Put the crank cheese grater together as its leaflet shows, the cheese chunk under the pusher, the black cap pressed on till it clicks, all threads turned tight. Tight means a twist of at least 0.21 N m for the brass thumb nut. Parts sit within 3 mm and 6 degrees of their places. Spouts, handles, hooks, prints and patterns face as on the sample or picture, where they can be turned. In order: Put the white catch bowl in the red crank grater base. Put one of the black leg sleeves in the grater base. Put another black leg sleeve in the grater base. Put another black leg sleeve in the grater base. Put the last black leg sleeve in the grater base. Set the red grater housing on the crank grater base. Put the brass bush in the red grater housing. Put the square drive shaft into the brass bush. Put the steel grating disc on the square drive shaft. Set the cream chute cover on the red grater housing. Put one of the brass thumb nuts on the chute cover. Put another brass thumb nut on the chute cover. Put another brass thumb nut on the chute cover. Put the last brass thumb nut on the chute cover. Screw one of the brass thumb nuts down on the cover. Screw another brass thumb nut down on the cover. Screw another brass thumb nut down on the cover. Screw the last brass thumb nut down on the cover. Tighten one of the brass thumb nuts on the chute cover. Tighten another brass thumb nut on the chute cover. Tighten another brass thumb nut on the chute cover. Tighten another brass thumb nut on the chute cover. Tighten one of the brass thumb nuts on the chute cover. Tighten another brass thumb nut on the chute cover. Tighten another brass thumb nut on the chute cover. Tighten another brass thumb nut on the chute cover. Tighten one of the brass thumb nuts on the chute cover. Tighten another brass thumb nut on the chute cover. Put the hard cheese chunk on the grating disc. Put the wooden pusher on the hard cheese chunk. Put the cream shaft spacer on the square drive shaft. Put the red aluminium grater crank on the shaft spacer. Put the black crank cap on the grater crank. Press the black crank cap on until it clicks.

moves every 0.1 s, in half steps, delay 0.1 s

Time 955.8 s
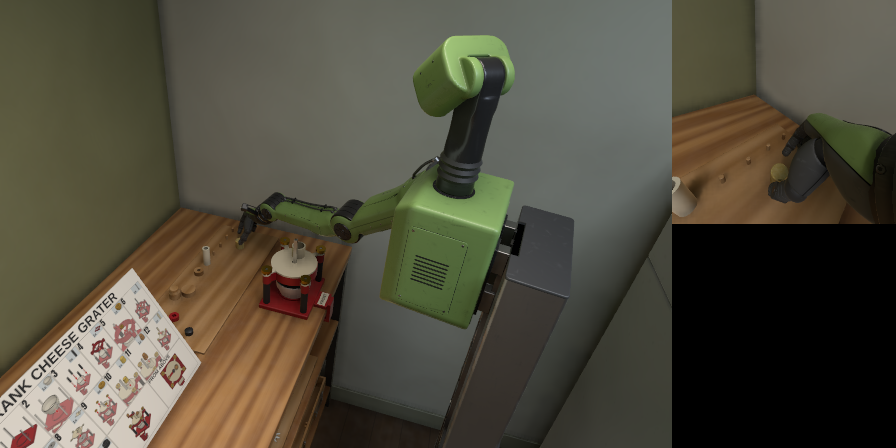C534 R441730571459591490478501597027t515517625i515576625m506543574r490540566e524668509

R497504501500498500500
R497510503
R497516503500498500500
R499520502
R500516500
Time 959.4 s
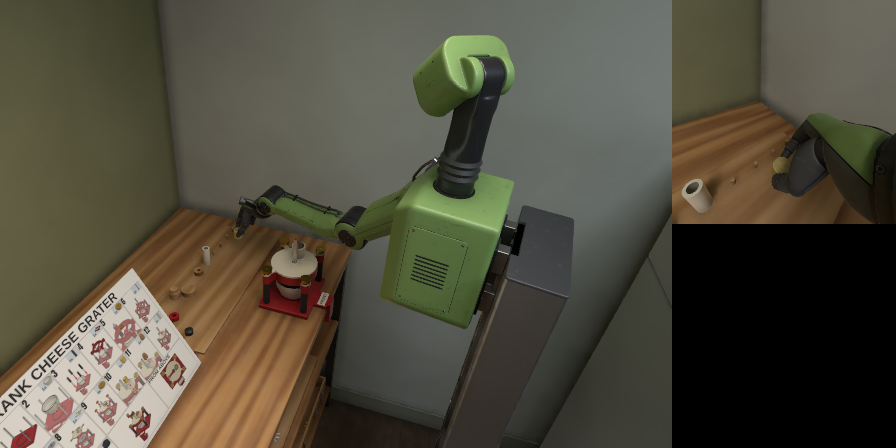C534 R440720564460591489474500597012t515529624i515567625m507544564r490542557e529674505

R508456421500488500500
R513460425500488500500
R515464435500490500500
R511472448500492500500
R510480463
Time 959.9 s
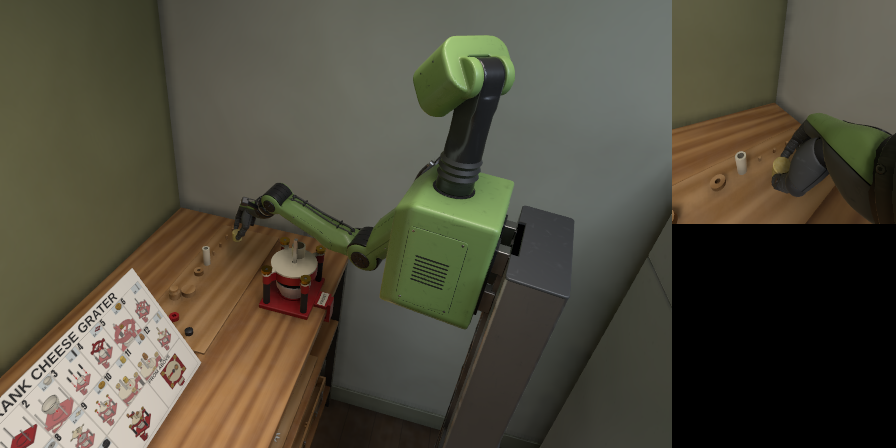C534 R444709546461591486465499594012t515529624i515567625m507544564r490542557e537682497

R504490480
R499496493500498500500
hold
R498500499
hold
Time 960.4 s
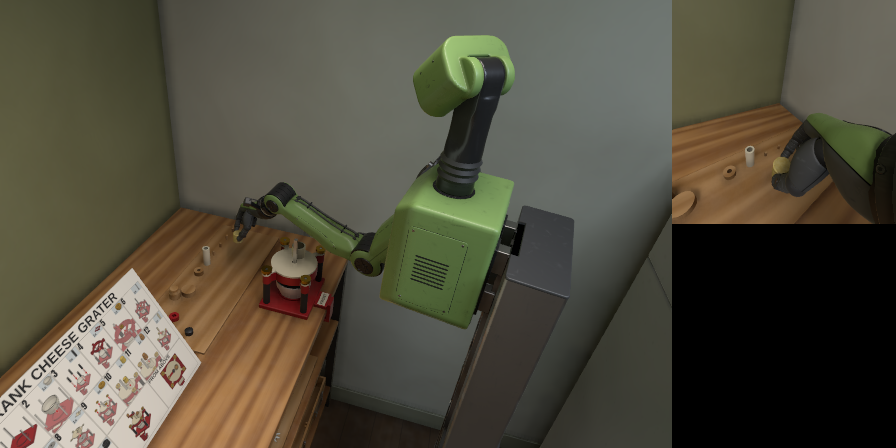C534 R444708542462591486463499593012t515529624i515567625m507544564r490542557e537683496

hold
hold
B500500495
B500500481
B500500462
R503498503 B500500448
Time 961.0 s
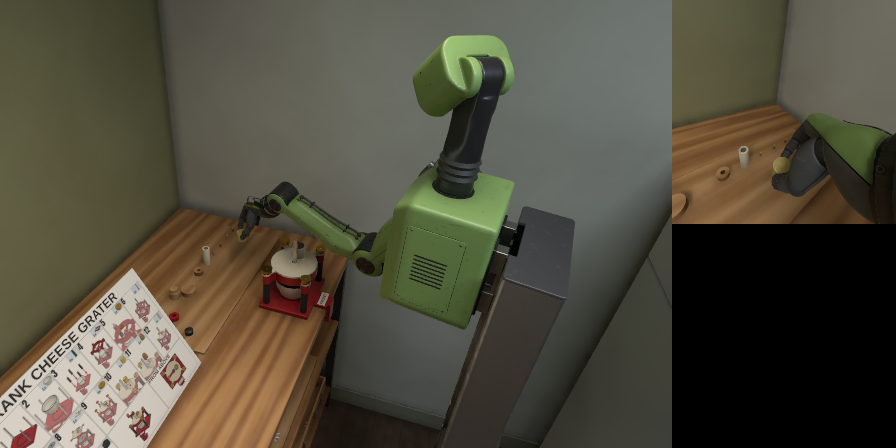C534 R451708549461591488468499595012t515529624i515567625m507544564r490542557e542683497

B500500443
R502500501 B500500448
B500500462
B500500482
hold
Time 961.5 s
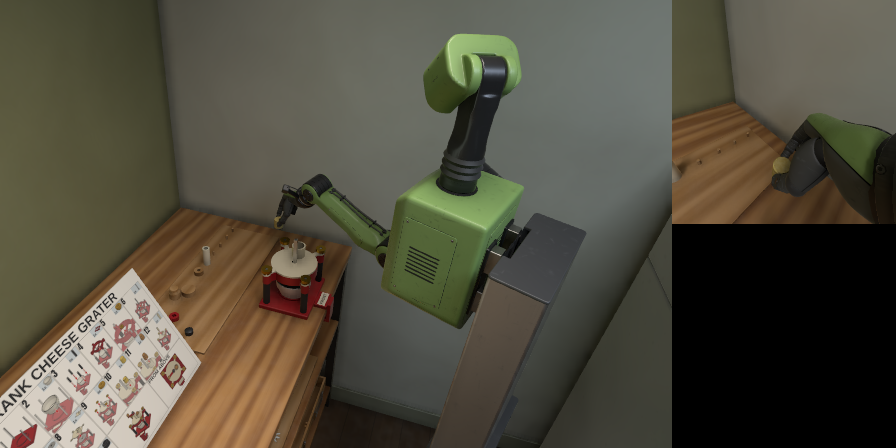C534 R474708565459591494484499599012t515529624i515567625m507544564r490542557e555683500

R496500497
hold
hold
hold
R503492484500498500500
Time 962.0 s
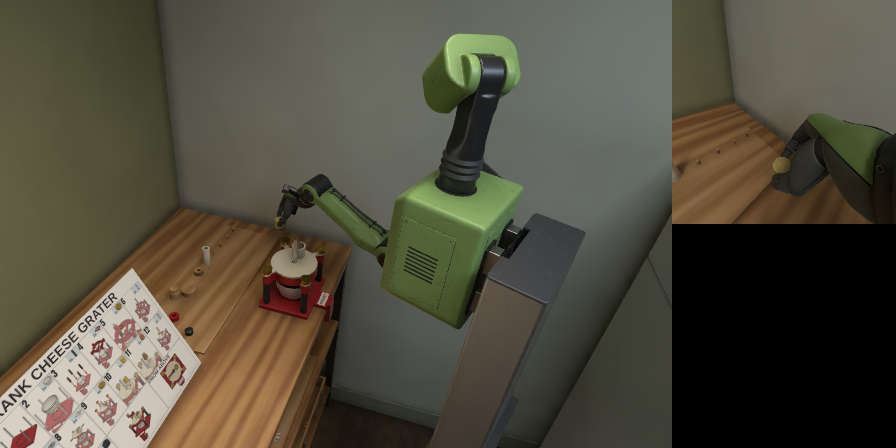C534 R473708565459591494483499599012t515529624i515567625m507544564r490542557e554683500

R509482467500496500500
R515472448500494500500
R522464433498492500500
R531458418498492498500
R536454411498490500500
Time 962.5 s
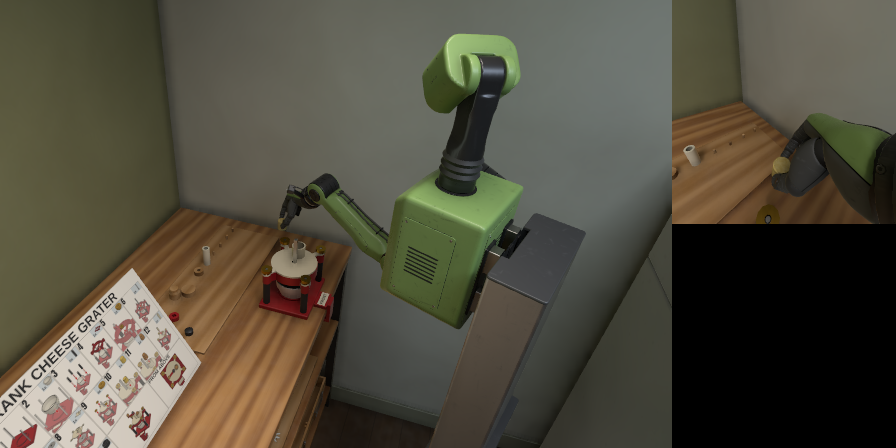C534 R477701553460591492479500598012t515529624i515567625m507544564r490542557e558687495

R543454411498490500500
R546458413498490500500
R541476427498492500500
R534498444498494500500t502507499
R519520467498496500500
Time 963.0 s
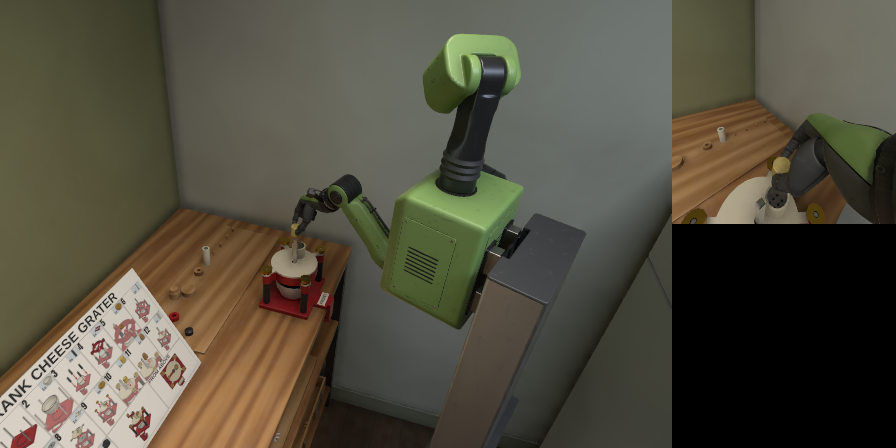C534 R489692530461591488471500596012t516529624i515567625m507544564r490542557e567693482

R505530487
R498524498
hold
hold
hold
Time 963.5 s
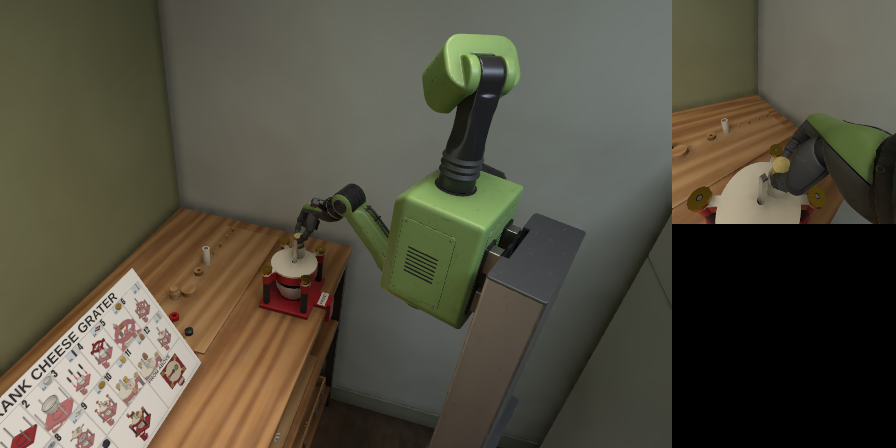C534 R490696529461591487470501595012t517529625i515567625m507544564r490542557e569694479

hold
R500504500
R500508500500498498500
R500508500t499506498
R500508500
R500508498
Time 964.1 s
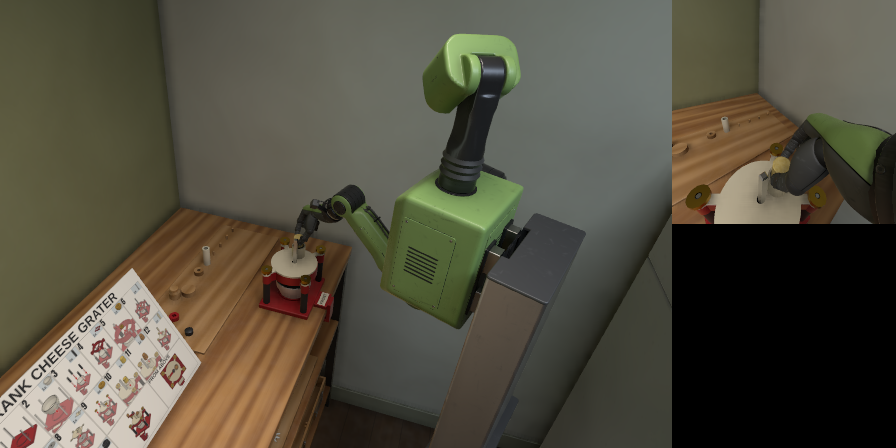C534 R490698529462591487469501595012t516529624i515567625m507544564r490542557e570694479

R500508498
R500504500
hold
hold
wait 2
R500506500
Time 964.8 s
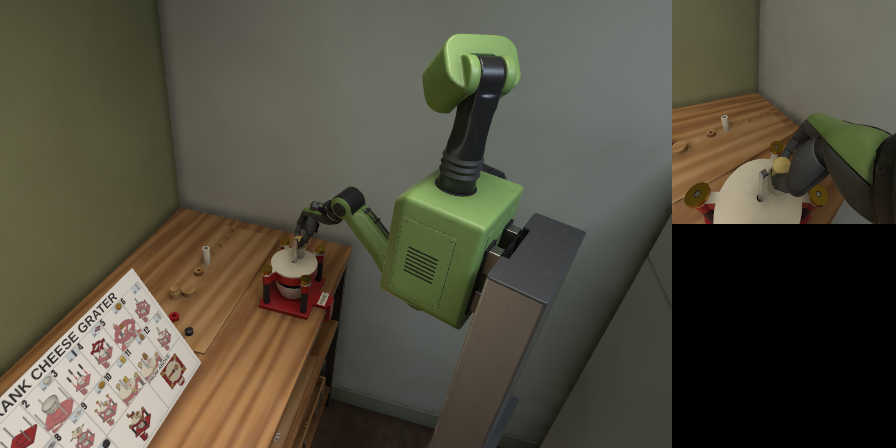C534 R490699529462591487469501595012t515529624i515567625m507544564r490542557e570694478

R500512500500500502500
R500514498
R500512498
hold
hold
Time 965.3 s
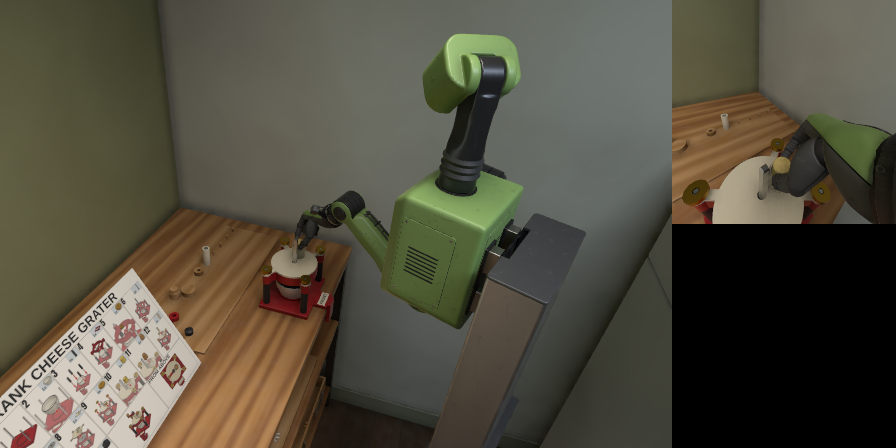C534 R490702529461591487469501595012t515529624i515567625m507544564r490542557e572694477

hold
Rt501503499i500497499
Rt500501500i500500501
Rt500499500i500502500
Rt500497500i500503500
R500502502t500496500i500504500
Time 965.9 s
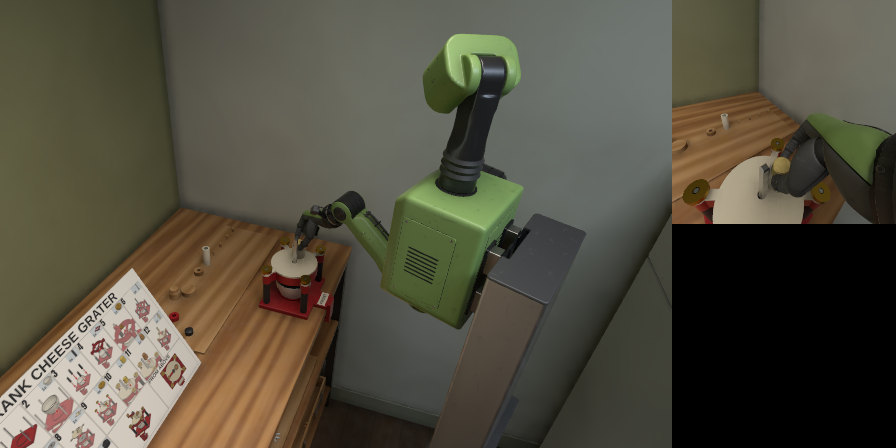C534 R490702529461591487469501595015t515527624i515569625m507544564r490542557e572694477

Rt500492500i500507500m500499502r500499502
Ri500507500m500499506r500499505
Ri500503500m500500506r500499505
Ri500499500m500500506r500499505
Rm500500504r500499504
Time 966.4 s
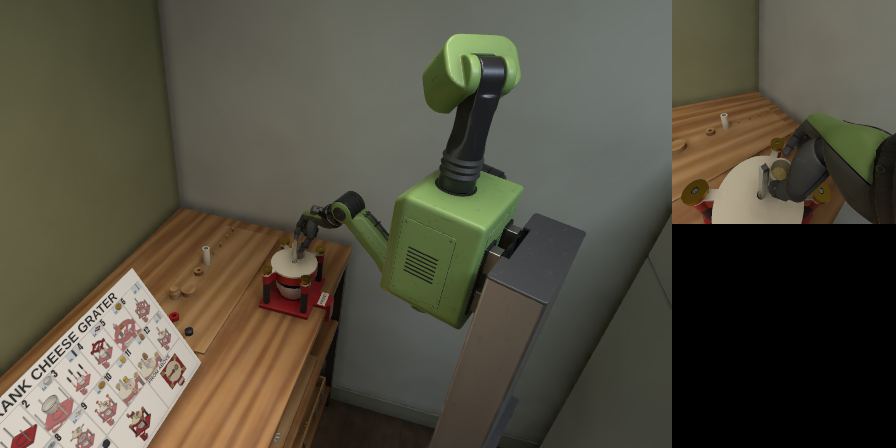C534 R490702529461591487469501595025t515519624i515576625m507544571r490541563e572694477

R502494500500500500500m500500503
R504484501500502500500
R509474504500504500500
R518470510500506498500
R507478524503504496500m500500501
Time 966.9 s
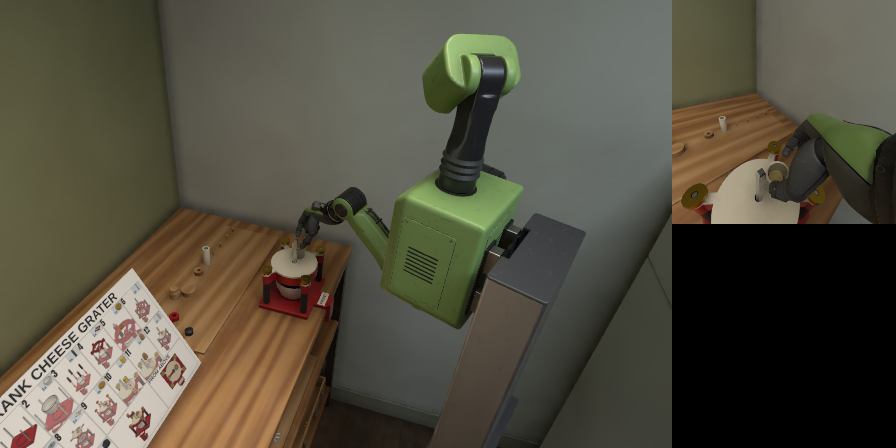C534 R492697530461591488472501596025t515519624i515574625m507544574r490540566e572694480

R478494540506498493500
R450506557506492491500
R434510566507488487500
R429510567507484487500
R430506565509484487500
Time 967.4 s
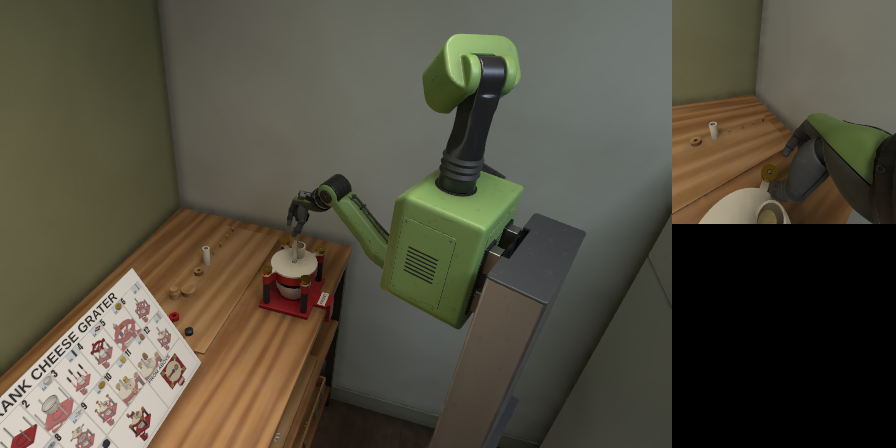C534 R482698543469595490466499594025t515519624i515574625m507544574r490540566e562690488

R437500559506484489500
R445498550506486491500
R458496538506488493500
R470496527505492495500
R482496517503494496500
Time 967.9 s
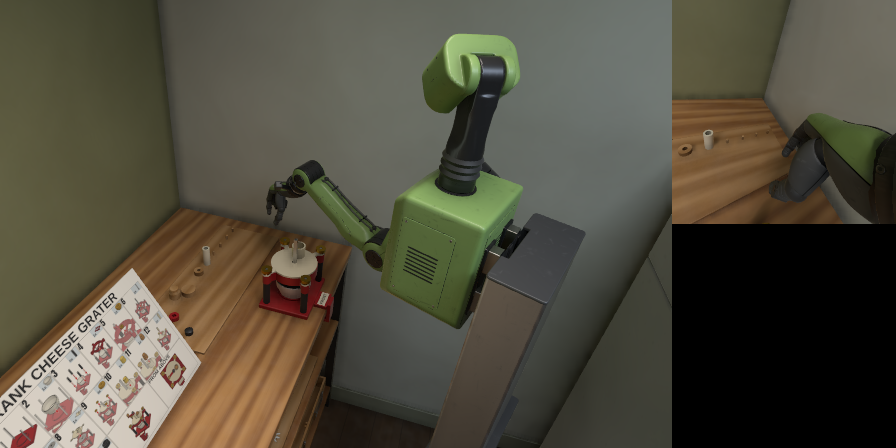C534 R467698556480598492454498589025t515519624i515574625m507544574r490540566e544680499

R493498507
hold
hold
hold
hold
B500500508
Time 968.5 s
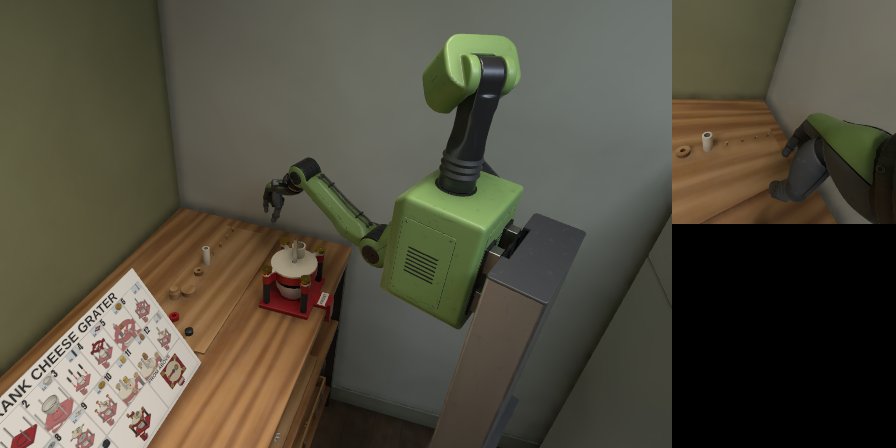C534 R466698557481598492452498588025t515519624i515574625m507544574r490540566e543679500

B500500523
R498500498 B500500541
B500500555
R497500497 B500500564
R496500499 B500500569
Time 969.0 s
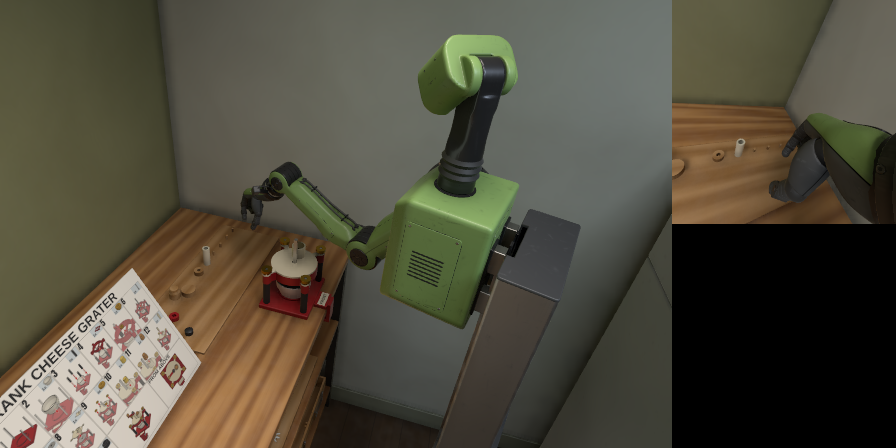C534 R445698540482598489439498580025t515519624i515574625m507544574r490540566e531679495

B500500571
B500500568
B500500560
B500500549
R502500501 B500500534
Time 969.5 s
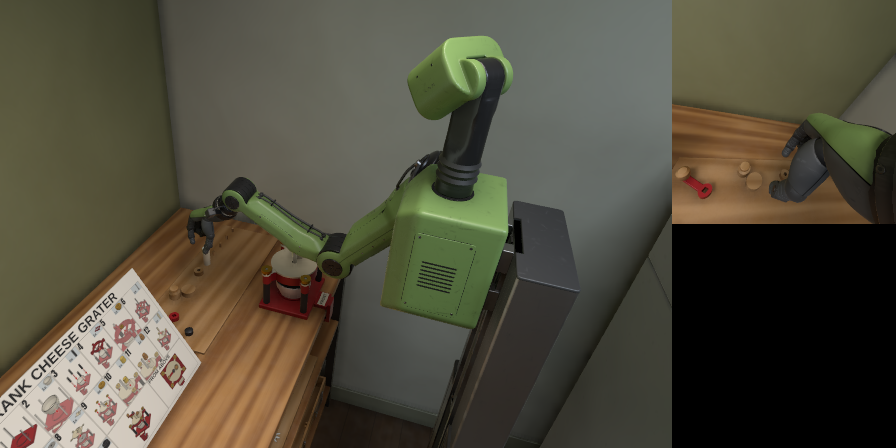C534 R420698508485598485422498563025t515519624i515574625m507544574r490540566e513679485

R503500502 B500500518
hold
R503500502
hold
hold
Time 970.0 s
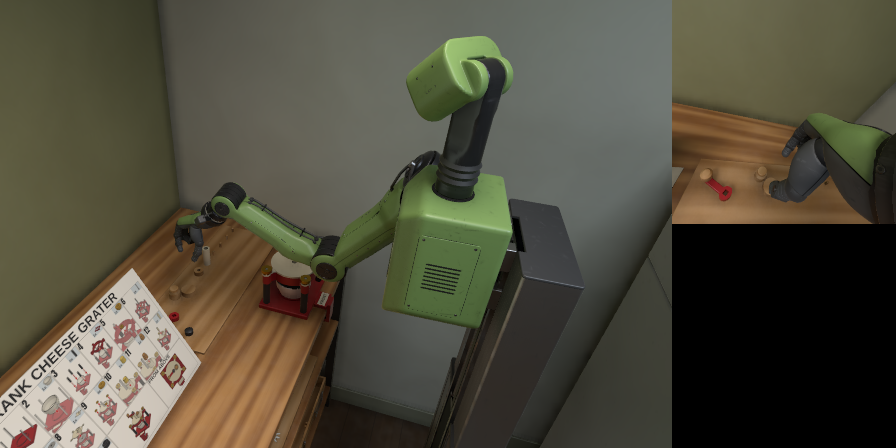C534 R418698504486598485421498561025t515519624i515574625m507544574r490540566e512679483

hold
R492510501501496498500t500501500
R484522506505492496500t500506499i500495499m500500498r500500499
R475534507506488495500t499500500i500501500m499500500r500500501
R470542508509486494500t500499500i500500501
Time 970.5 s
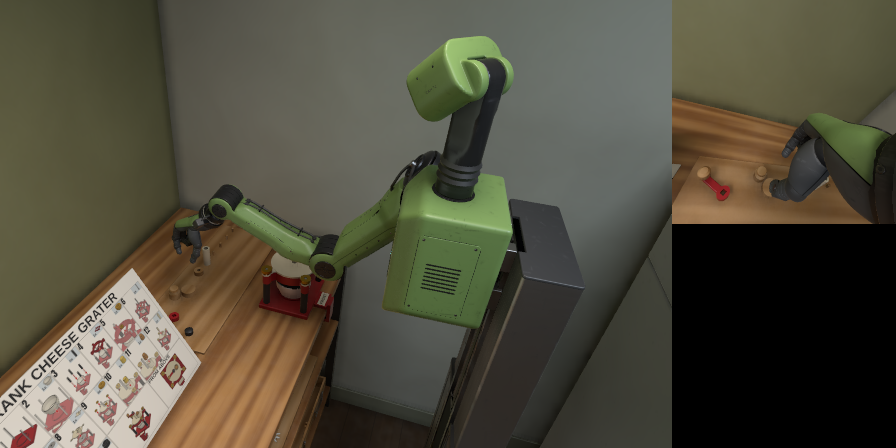C534 R415702505489599487418498557021t515522624i515572625m506544573r490540565e509677483

R465552507510482493500i500502501m500500501r500500501
R465560507513478492500
R469564505513478492500
R476562503513478492500
R483556500509482494500
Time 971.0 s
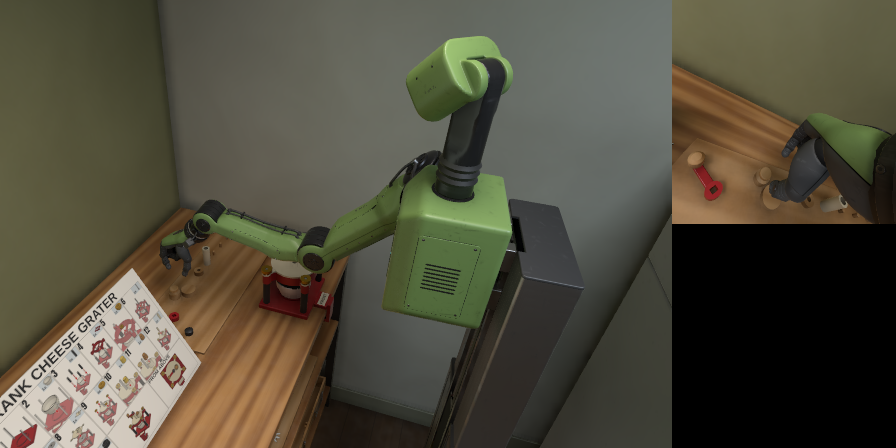C534 R407716507497600496409499542024t515520624i515574626m506544574r490540566e503673483

R491552499507488497500
R497542500504494498500
R500532500
R500516500
hold
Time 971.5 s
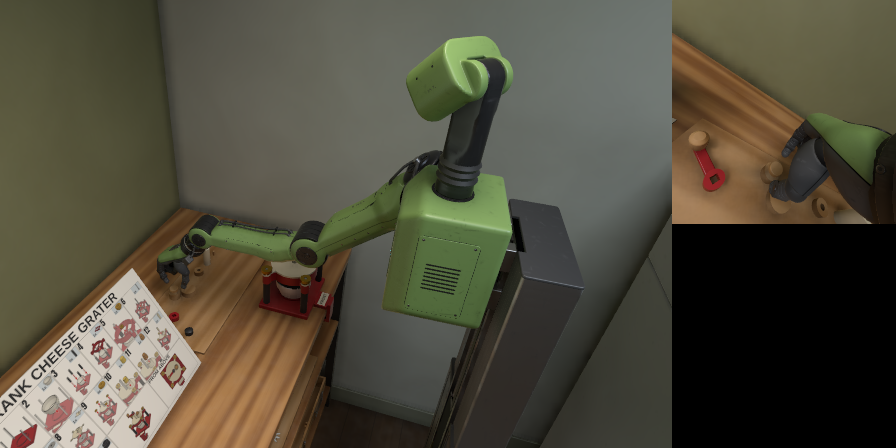C534 R406728507501600500406501534024t515520624i515574626m506544574r490540566e499669483

R500500500
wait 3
R496502502
R493508503
R492512504
R493516503
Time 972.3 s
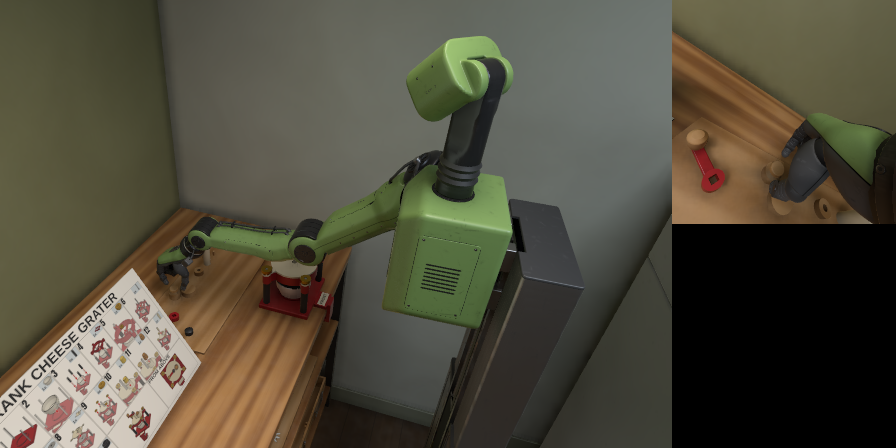C534 R405730508500600500406500534024t515520624i515574626m506544574r490540566e497666483

R496516502
R499514502
R500510500502500501500
R501508498
R501504498500500500500
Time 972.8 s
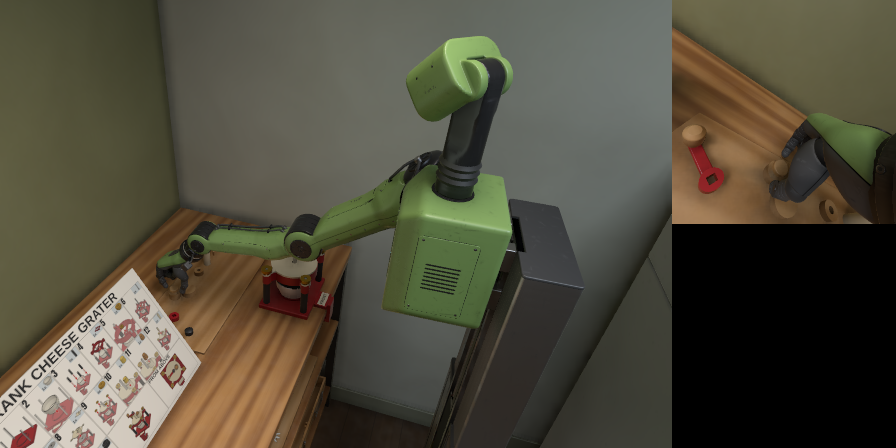C534 R404733508500600500406500534024t515520624i515574626m506544574r490540566e496665483

hold
R500500500
hold
Rt500504500i500495499
Rt500505500i500494499
Ri500495500
Rt500504500i500497500
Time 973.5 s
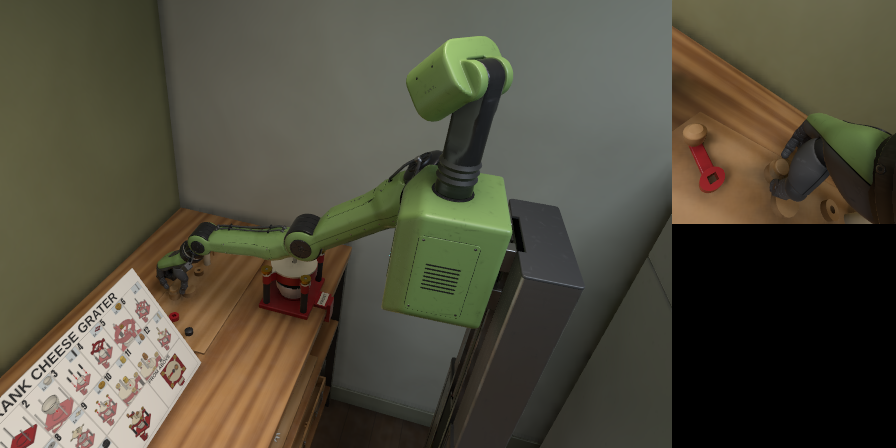C534 R404733508500600500406500534018t515524624i516570625m506544574r490540566e496664483

Rt500503500i500497500
Rt500503500i500496500
Rt500503500
Rt500504500i500496500
Ri500496500
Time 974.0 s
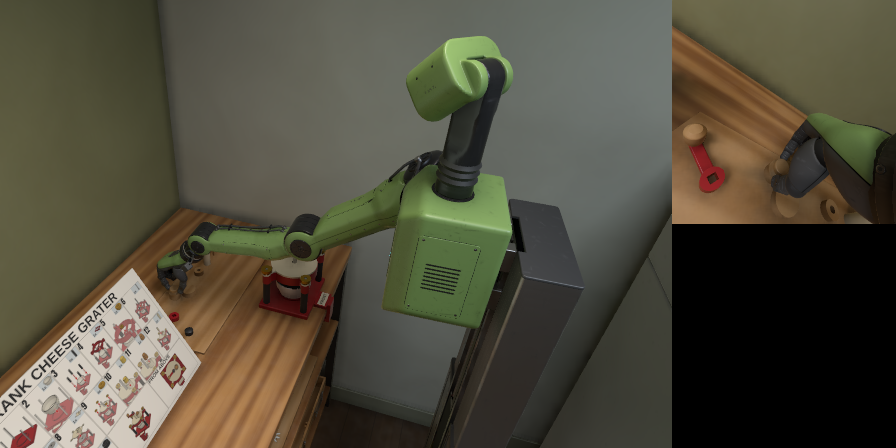C534 R404733508500600500406500534011t515528624i516565625m506544574r490540566e496664483

Rt499500500i500499500
Rt500504499i500495499m500500499r500500499
Rt501509497i501491497m500500497r500500497
Rt501511497i501489497
Rm500500497r500500497
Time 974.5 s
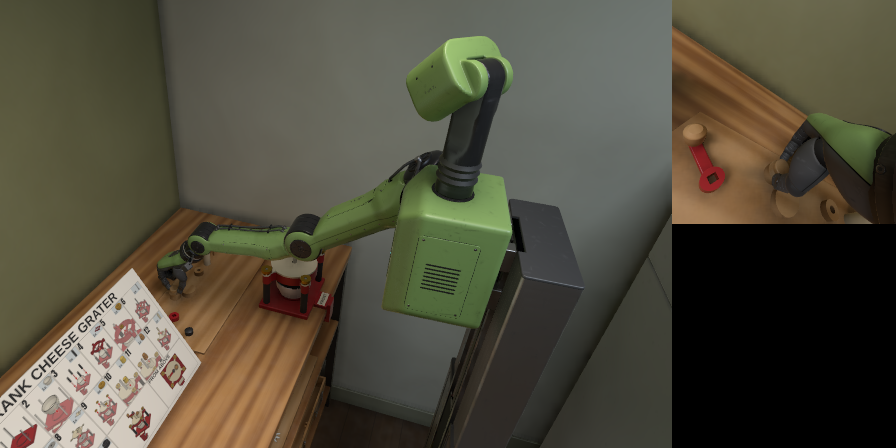C534 R404733508500600500406500534009t515529624i515563625m506544572r490540564e496664483

Rt501511497i502489497m500500497r500500497
Rm500500497
Rm500500497r500500497
R500496500
R500490500m500500497r500501497
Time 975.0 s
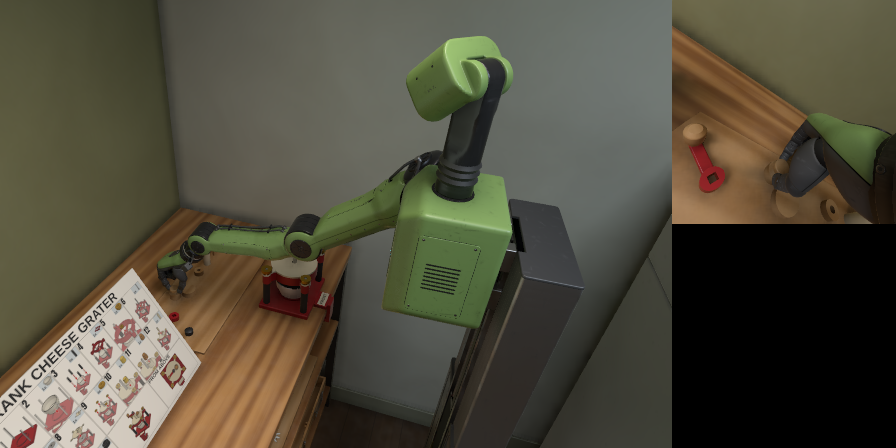C534 R404733508500600500406500534009t515529624i516563625m507544568r490540560e496665483

R500484500
R500478500m500500497r500501498
R500468500
R503458502500502500500m500501498r500501498
R515454503500504500500
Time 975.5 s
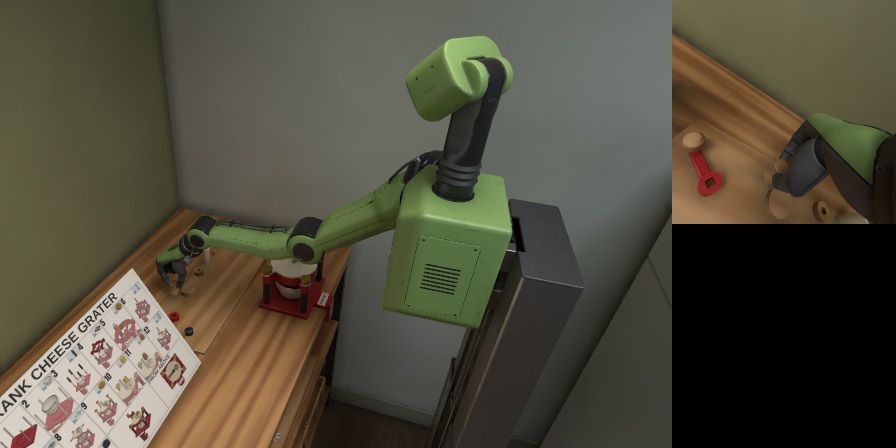C534 R404726508500600500406500535009t515530624i516563625m507544564r490542557e498667483

R530458507498508499500
R544464507497510500500
R553470506497512500500
R562472503497512500500
R566468500498512499500
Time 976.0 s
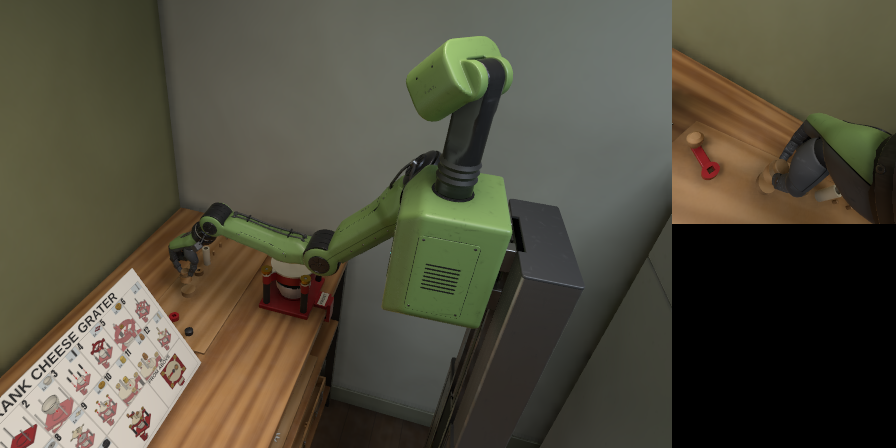C534 R416716510499600498410500543010t515530624i516563625m507545563r490542556e510677484

R570468496498510499500
R570468491498510499500
R564470489498508499500
R557474489498508499500
R544480490
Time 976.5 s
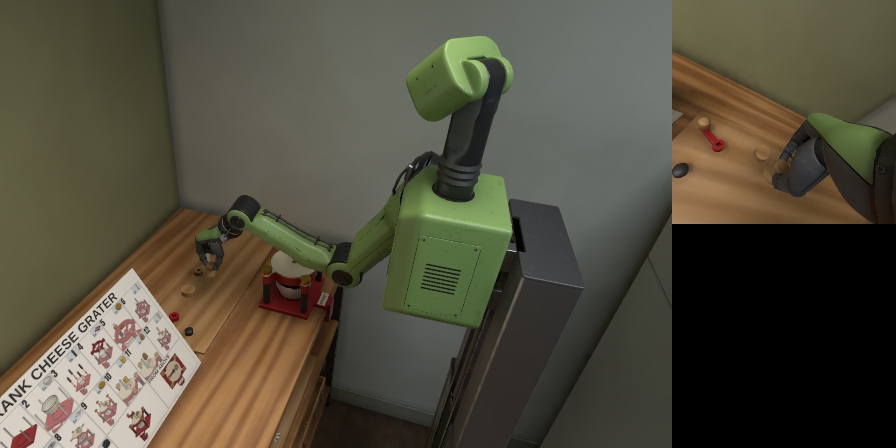C534 R434708508499600497414501551010t515530624i516563625m507545563r490542556e524685485

R530486492500504500500
R515492496
hold
hold
hold
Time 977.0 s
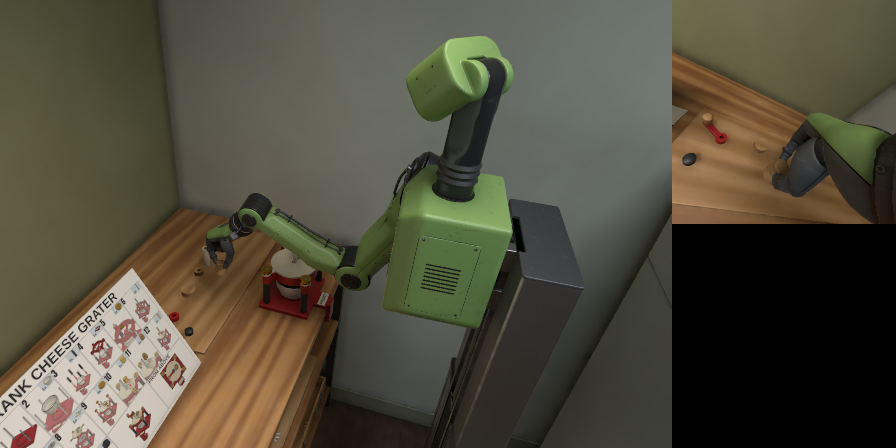C534 R438706507499600497415501552010t515530624i516563625m507545563r490542556e527686485

hold
hold
B500500495
B500500481
R502500501 B500500463
B500500448
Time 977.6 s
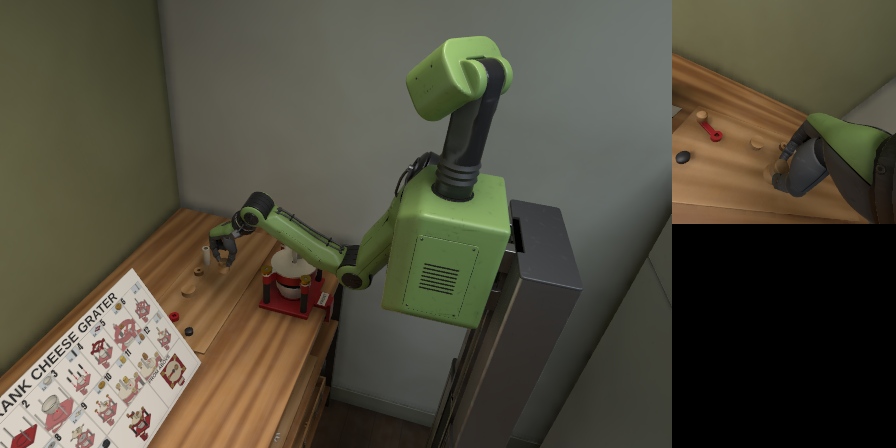C534 R443706513499600497418501557010t515530624i516563625m507545563r490542556e530686487

B500500441
B500500445
B500500457
B500500476
hold
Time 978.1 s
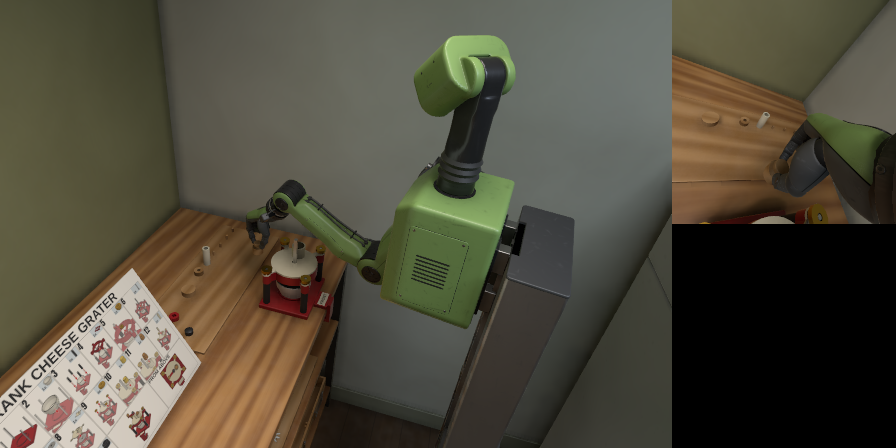C534 R462706533498600497429501570009t515530624i516563625m507545563r490542556e543687492

R496500498
R498500499
hold
hold
R513490501500504500500
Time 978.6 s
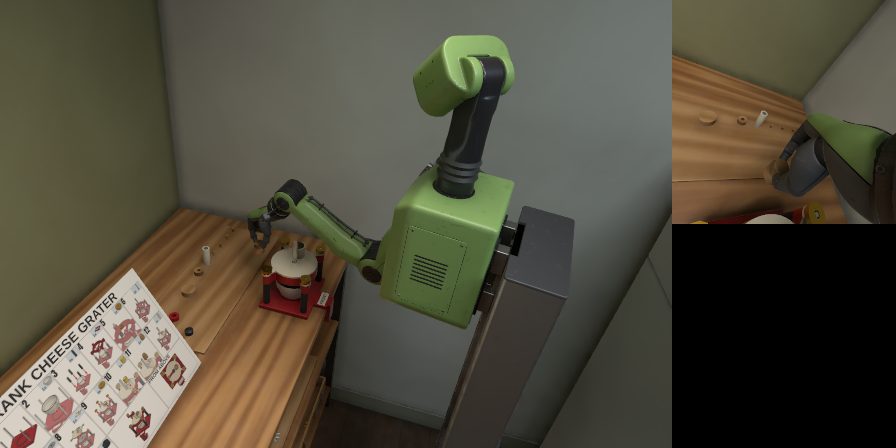C534 R461706533498600497428501570009t515530624i516563625m507545563r490542556e543686492

R525480502500508500500t502511498i501489497m500500499r500501500
R539470501500510500500
R550462499500512500500
R562454498502516501500
R570450493500518500500
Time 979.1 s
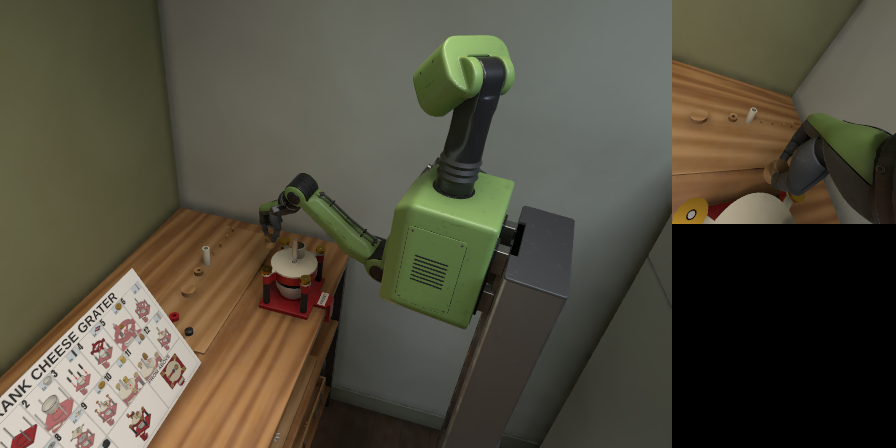C534 R472698533497600498436500577009t516530624i515563625m507545562r490543556e550687495

R575448488500518500500
R573454485502518501500
R560478486502512501500
R542504487501506498500
R520522493
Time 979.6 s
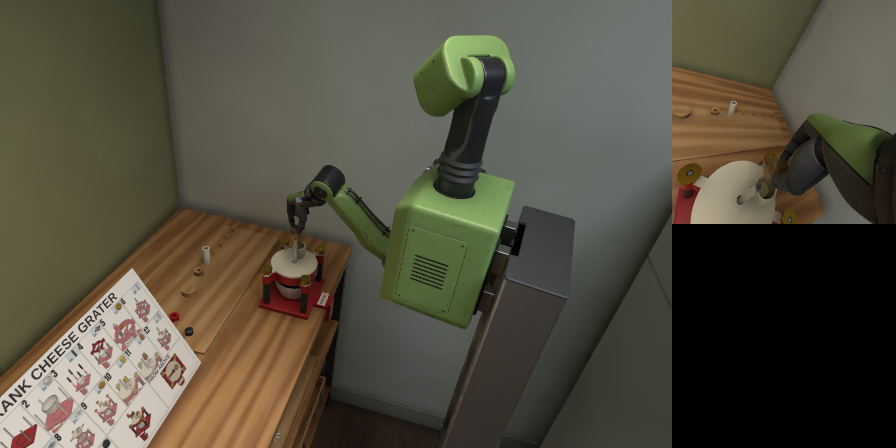C534 R488690530496600500446498584009t516530624i515563625m507545562r490543556e559687499

R505528498
R500518500500498500500
hold
hold
hold
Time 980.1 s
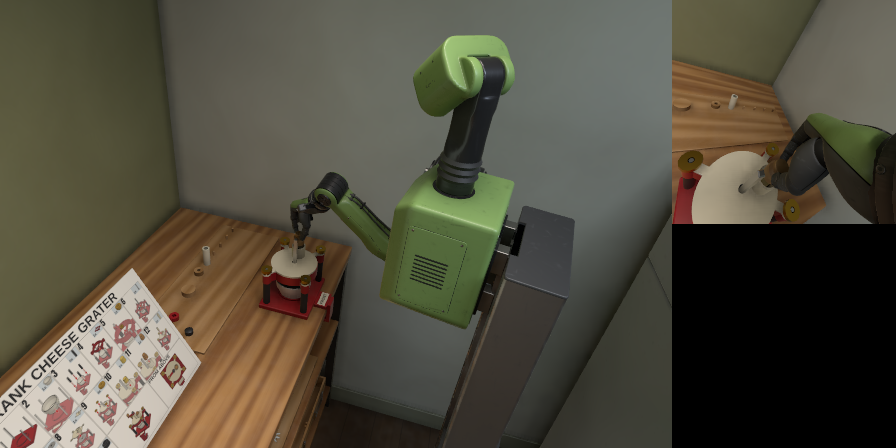C534 R490694529497600500446499584009t516530624i515563625m507545562r490543556e564689497

R498500499t500511497
hold
hold
hold
R501504498498500499500
R499508497
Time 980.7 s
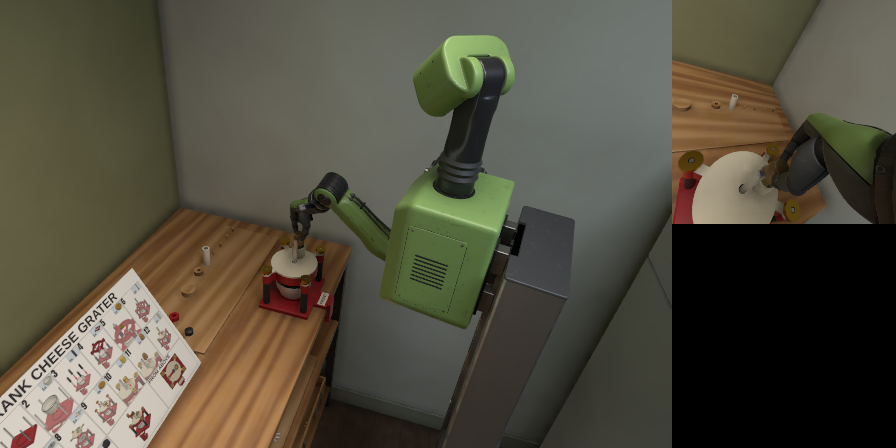C534 R490694529497600500446499584009t516530624i515563625m507545562r490543556e564689497

R499510497498500499500
R501508498
R500508500
R500508500
hold
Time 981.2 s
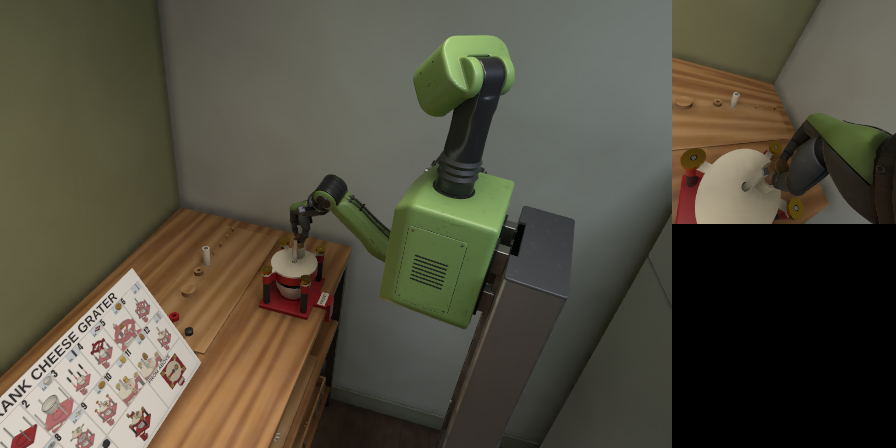C534 R490696529498600498446500584009t516530624i515563625m507545562r490543556e565689496

R500502500
R500500500
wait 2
R500502500501498498500
R501506498
R501510498500498500500
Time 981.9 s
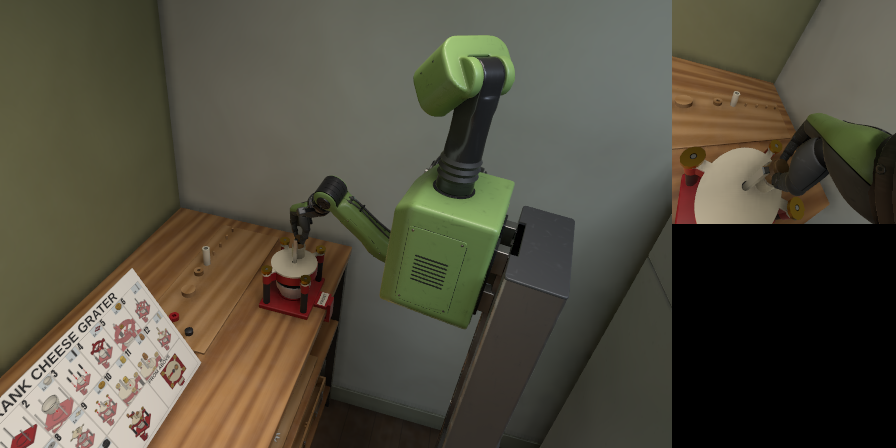C534 R490697529498600499445500584009t516530624i515563625m507545562r490543556e565689496

R500514500502498501500
R500514500
R500510500500498500500
hold
hold
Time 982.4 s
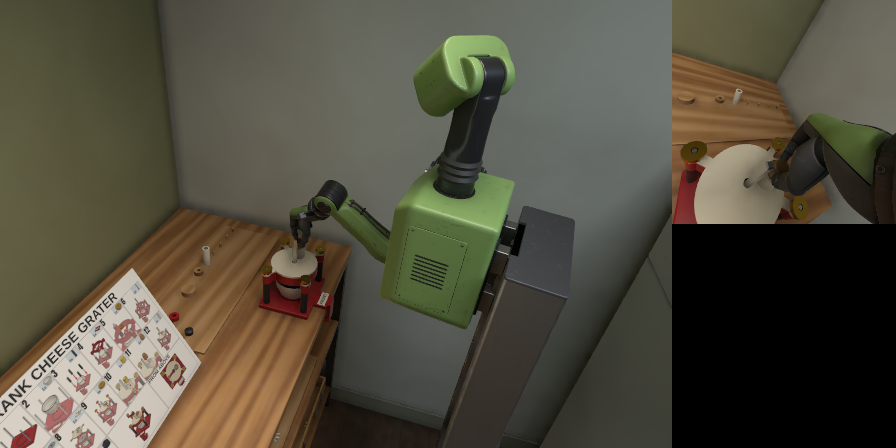C534 R490700529498600499444500583009t516530624i515563625m507545562r490543556e567690495

hold
Rt500505499i501494499
Rt501500500i500499500
Rt500498500i500501500
Rt500497500i500502500
